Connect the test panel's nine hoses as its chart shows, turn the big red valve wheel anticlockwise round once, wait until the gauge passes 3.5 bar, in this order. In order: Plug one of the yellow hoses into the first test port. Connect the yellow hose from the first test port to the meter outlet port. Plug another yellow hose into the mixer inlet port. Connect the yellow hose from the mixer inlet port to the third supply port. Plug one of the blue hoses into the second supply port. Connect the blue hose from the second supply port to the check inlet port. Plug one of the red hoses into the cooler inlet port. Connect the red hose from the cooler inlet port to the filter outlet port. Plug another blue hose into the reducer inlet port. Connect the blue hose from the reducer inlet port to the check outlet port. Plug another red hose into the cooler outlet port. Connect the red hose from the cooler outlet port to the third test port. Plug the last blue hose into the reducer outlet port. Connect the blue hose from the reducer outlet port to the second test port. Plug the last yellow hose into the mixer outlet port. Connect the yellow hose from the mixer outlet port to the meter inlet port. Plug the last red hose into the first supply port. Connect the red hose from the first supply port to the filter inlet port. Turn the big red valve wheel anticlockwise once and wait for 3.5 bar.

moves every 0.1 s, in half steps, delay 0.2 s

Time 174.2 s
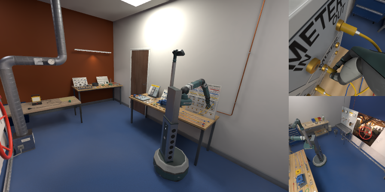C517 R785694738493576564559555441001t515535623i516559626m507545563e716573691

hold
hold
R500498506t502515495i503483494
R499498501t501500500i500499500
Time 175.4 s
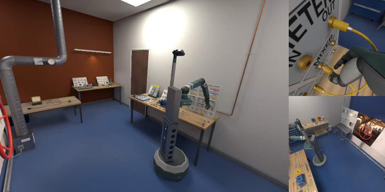C517 R782694735496575566557556440010t515529624i515565625m507544567e716571691

Rm500501504
hold
hold
hold
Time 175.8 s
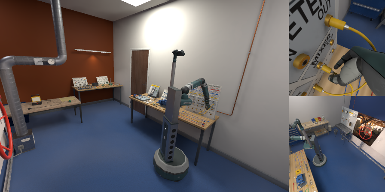C517 R781694735497575566556557439010t515529625i515564626m507543574e716571691

Rt500506500i500495500
R500502500
Rt500506500i500494500
Rt500506500i501494500
Rt500505500i501494500
Rt500501500i501494500
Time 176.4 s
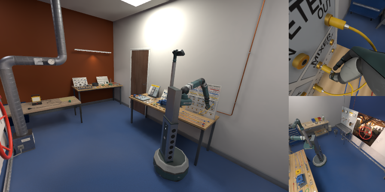C517 R781695735497575566556557439001t515535625i516559626m507544574e716571691

Rt500503499
R500500500t501509497i501492497m500500499
Rt502515496i502487495m500500497
Rt502518495i503485494
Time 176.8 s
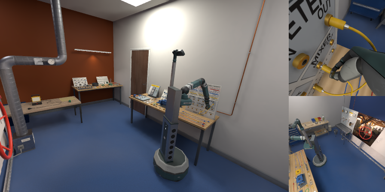C517 R781695735497575566556557439000t515536625i516555627m507544574e716571691

Rm500500497
Rm500500497
Rt501516494i501483494m500500497
Rm500500497
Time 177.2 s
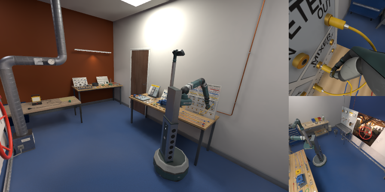C517 R781695735497575566556557439000t515539625i518555626m507544571e716571691

hold
Rt502517494m500500497
hold
hold
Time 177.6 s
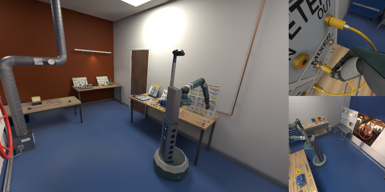C517 R781695735497575566556557439000t514538625i516555626m507544567e716571691

R504500504m500501497
R510500510
R512496514
R513494515
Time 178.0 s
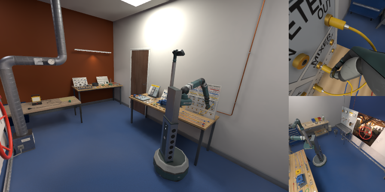C517 R781695735497575566556557439000t514538625i516555626m507544565e716571691

R516492518
R517492520
R517492520
R516494521
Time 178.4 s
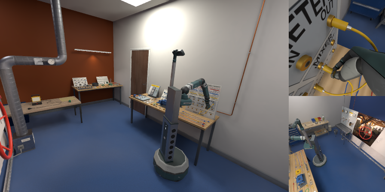C517 R782694736496575566555557439000t511539625i516556627m507545563e716572691

R509496517
R510494515
hold
hold
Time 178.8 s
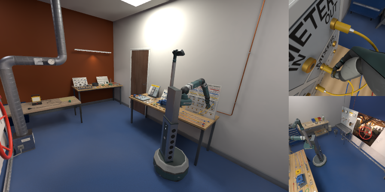C517 R783693737496575566555557439000t512540624i516557627m507545563e716572691

hold
R506496514t504513496i503483494m500500501
R502496510t504502498i501494497m500498503
R499496507t503490500i500505499m500500506
R497496503t503486500i500509498m500499506
R494494497t501485500i499509498m500500505
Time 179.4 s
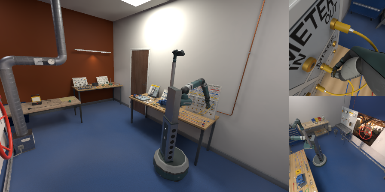C517 R783693737496575566555557439000t512541624i516558627m507544564e716571691

R496494490t501492500i500507498
R495490485t500497500i500503500m499500502
R495482479i500500501m499500502
R497470472499500499500m500500502
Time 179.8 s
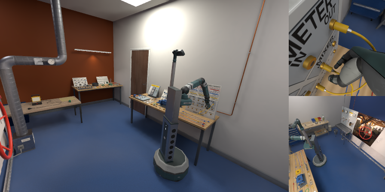C517 R782692736497575567556557439013t515527624i515567625m507543571e715569691

R494464463m500500502
R482464464m500500502
R473462468i500499500
R474438478500502500500
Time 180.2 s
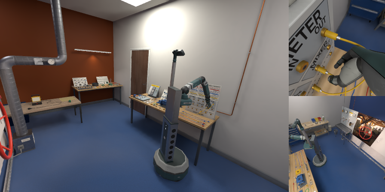C517 R781686730498575566556556439014t515526624i515568626m506543573e714563687

R483412486
R489396497499498501500
R486400506499494499500
R459462522497480494500
